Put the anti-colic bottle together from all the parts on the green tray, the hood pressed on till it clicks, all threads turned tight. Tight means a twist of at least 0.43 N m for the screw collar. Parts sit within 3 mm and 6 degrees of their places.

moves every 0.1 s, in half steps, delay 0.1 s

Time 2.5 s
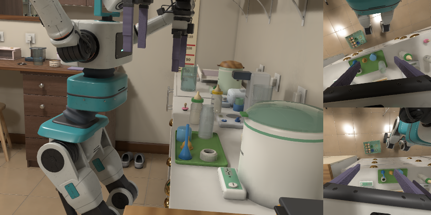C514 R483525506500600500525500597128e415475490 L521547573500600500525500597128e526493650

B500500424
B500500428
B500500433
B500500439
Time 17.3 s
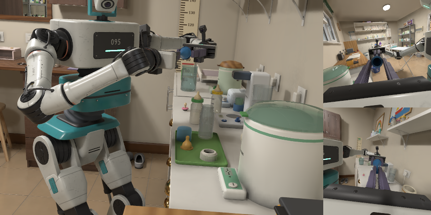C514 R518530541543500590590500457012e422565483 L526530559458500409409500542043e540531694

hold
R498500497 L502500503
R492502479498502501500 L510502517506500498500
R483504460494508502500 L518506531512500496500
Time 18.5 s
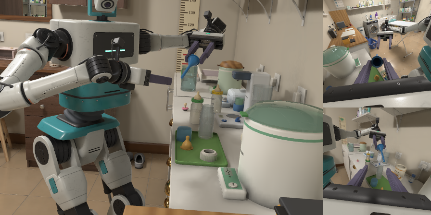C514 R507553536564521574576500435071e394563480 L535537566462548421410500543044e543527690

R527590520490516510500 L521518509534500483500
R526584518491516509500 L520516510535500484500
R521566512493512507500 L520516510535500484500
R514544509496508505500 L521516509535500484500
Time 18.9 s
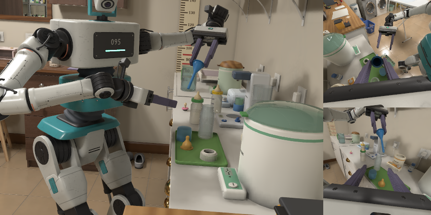C514 R513572540570530564568500426080e392565482 L540541568469571437410500544044e549522681

R506522505 L521516509534500483500
R501508502498502501500 L521516512534502483500
R499502498 L521514512535502484500
L523514511535500484500e508460447
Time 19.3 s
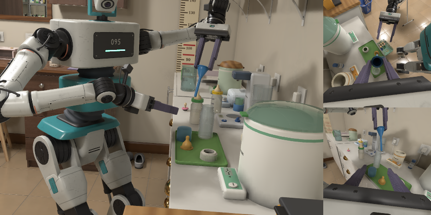C514 R514576541572532562565500424080e393566482 L545545570479588458410500544044e553515669

L521512512534500483500
L522510514534500483500
L522512514533500484500
L521510512531500485500
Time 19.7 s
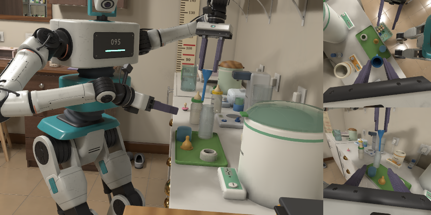C514 R514576541572532562565500424080e393566482 L550547573491598483410500544044e554507657

L517508510525500487500
L512504506517500490500
L507502503511500495500
hold
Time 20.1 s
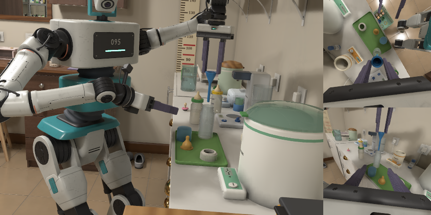C514 R514576540572532562565500424080e393566482 L553549575500600499410500544044e554503648

hold
hold
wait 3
L500522500498500501500
L500546500
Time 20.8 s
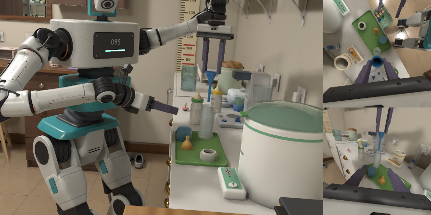C514 R514576540572532562565500424080e393566482 L553549575500600500410500544044e554503647

L500566500
L499574498
L499578498
L500574500e505524511
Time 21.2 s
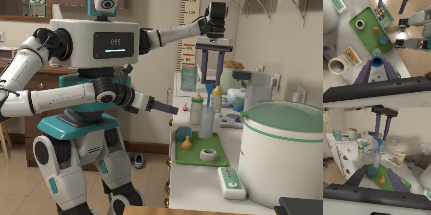C514 R514576540572532562565500424080e393566482 L553562575500600500410500544044e556508648

L500560500
L500542500497500500500
L500532500
L500524500
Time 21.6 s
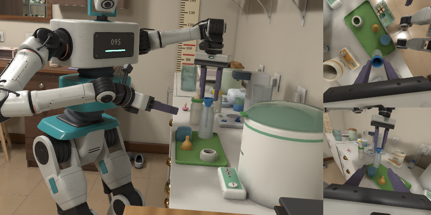C514 R514576540572532562565500424080e393566482 L553575574499600499410500544044e557513650

L500520500
L500516500500500500513
L500510500
L500504500
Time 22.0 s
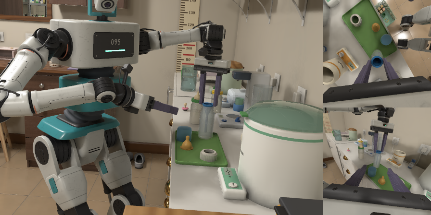C514 R514576540572532562565500424080e393566482 L553580575500600499410500544044e557515650

hold
hold
hold
hold
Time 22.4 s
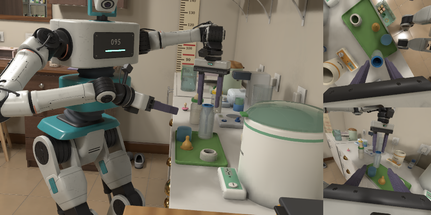C514 R514576540572532562565500424080e393566482 L553580575500600499410500544057e557516650

hold
L496480495
L491464487500498500500
L476482460502490499500
L461512437502484499497
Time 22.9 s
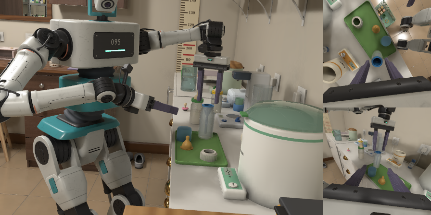C514 R514576541572532562565500424080e393566482 L552576572500600499409500542057e557514649

L455532424503480500500
L454538422500480500500
L454540422497480500500e490504421
L456542426497482500500
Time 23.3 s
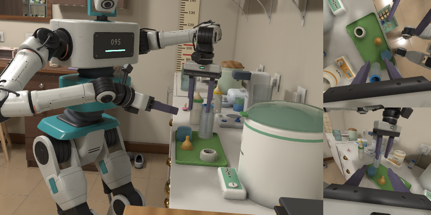C514 R514576540572532562565500424080e393566482 L542583556500600501404500529054e557514631

L459548433500484500500
L467554445500486500500
L481550467497490500500
L493540487
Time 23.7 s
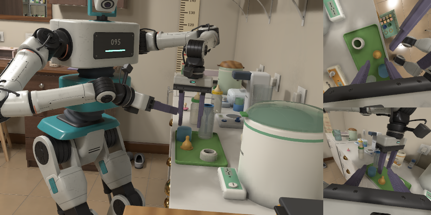C514 R514576540572532562565500424080e393566482 L533594543500600501401500517054e553517615

L499522498
hold
hold
hold
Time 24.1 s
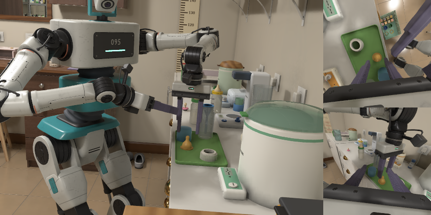C514 R514576540572532562565500424080e393566482 L533598542500600500401500516054e553520614

hold
L500518500500500500497
L501536502
L501544502
L500538500
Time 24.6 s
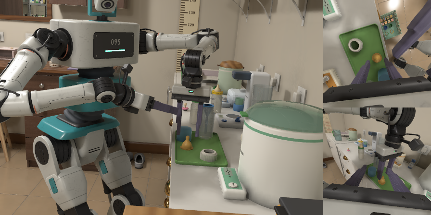C514 R514576540572532562565500424080e393566482 L533602542500600500401500516054e553522614

L500532500
L501526502500500500497
L500516500
L499506498500500500497
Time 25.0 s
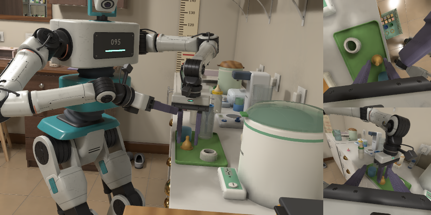C514 R514576540572532562565500424080e393566482 L533609542500600500401500516048e553526613

L500502500
L500502500500500500497
hold
L500500500500500500497
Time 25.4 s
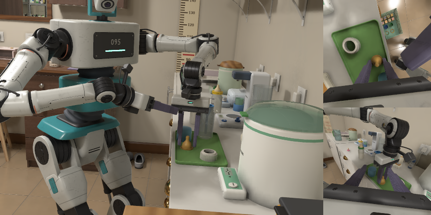C514 R514576541572532562565500424080e393566482 L533610542500600500401500516042e553527613

hold
L500500500500500500497
hold
L500500500500500500497
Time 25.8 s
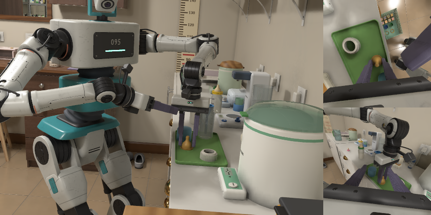C514 R514576540572532562565500424080e393566482 L533610542500600500401500516036e553527613

hold
L500500500500500500497
hold
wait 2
L500496500500500500497
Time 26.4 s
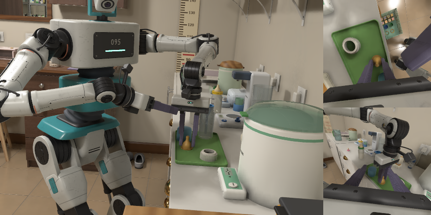C514 R514576541572532562565500424080e393566482 L533610542500600500401500516032e553527613

L500474500500498500500
L500448500499492498500
L501422502500482500500
L505406506500472500497
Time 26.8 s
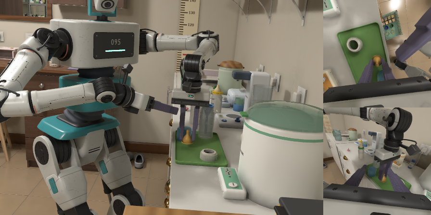C514 R514576540572532562565500424080e393566482 L533602542500600500401500512030e553524614

L512408521500464500500e500446524
L522420541502464499500
L536436563502464499500
L545448576501464502500
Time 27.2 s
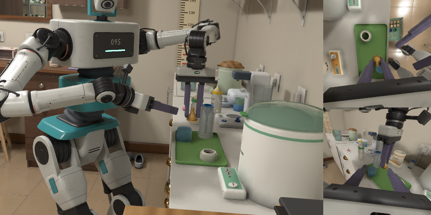C514 R514576540572532562565500424080e393566482 L537583549501600500401501486029e554513620

L550454582501464502500
L550456582500466500500
L546462578500466500497
L542470571503468500500
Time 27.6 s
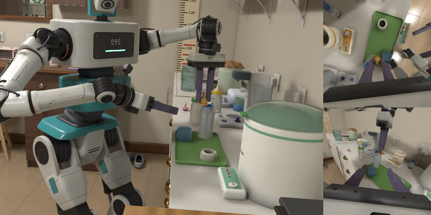C514 R514576540572532562565500424080e393566482 L548573566500600499408500460028e556509639

L529496546503474500500
L512520521502482499500
L504520505
hold
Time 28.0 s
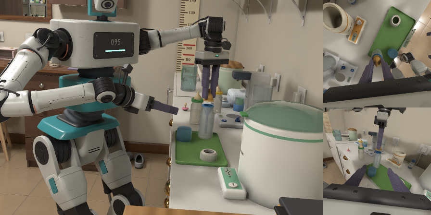C514 R514576540572532562565500424080e393566482 L553573575501600500417500444028e556510650

L500500500501500502500
L500500500
L500500500500500500500
hold
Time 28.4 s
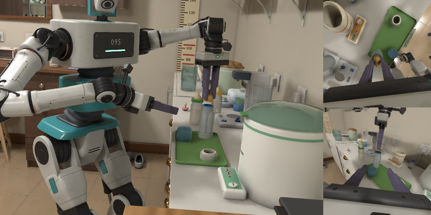C514 R514576541572532562565500424080e393566482 L553573575500600500417500444027e556511649

L500500500
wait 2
L500510500
L499518498498500501500
L500518500e500500503
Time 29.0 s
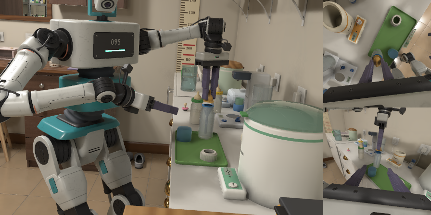C514 R514576540572532562565500424080e393566482 L553574575500600500417500444027e556511650

L500512500500500500523
L499506498
hold
L501502502
